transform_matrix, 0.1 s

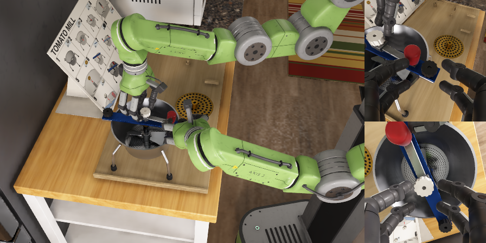R 602 -153 198, 0 0 -100, 68 73 0, 34, tips 18 -25 147, 18 25 146, -18 24 146, -18 -24 146. L 497 -84 183, 7 -80 -60, -100 -8 0, 45, tips 18 30 146, 18 -30 146, -18 -30 146, -18 30 146. Base. Camera 629 595 1003, -12 -64 -76, -98 19 0
right matrix: -0.729 0.684 -0.001 0.602 0.684 0.729 0.001 -0.153 0.001 0.000 -1.000 0.198; gripper: 0.034; thumb: 0.018 -0.025 0.147; index: 0.018 0.025 0.146; middle: -0.018 0.024 0.146; ring: -0.018 -0.024 0.146
left matrix: 0.050 -0.997 0.067 0.497 -0.599 -0.083 -0.796 -0.084 0.799 -0.001 -0.602 0.183; gripper: 0.045; thumb: 0.018 0.030 0.146; index: 0.018 -0.030 0.146; middle: -0.018 -0.030 0.146; ring: -0.018 0.030 0.146
base: 0.000 0.000 0.000

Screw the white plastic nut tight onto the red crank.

right matrix: -0.958 0.285 -0.003 0.606 0.285 0.958 0.000 -0.147 0.003 -0.001 -1.000 0.198; index: 0.018 0.026 0.146; middle: -0.018 0.025 0.146; ring: -0.018 -0.025 0.146
left matrix: 0.050 -0.997 0.067 0.497 -0.599 -0.083 -0.796 -0.084 0.799 0.000 -0.601 0.183; thumb: 0.018 0.031 0.146; index: 0.018 -0.030 0.147; middle: -0.018 -0.030 0.147; ring: -0.018 0.030 0.147
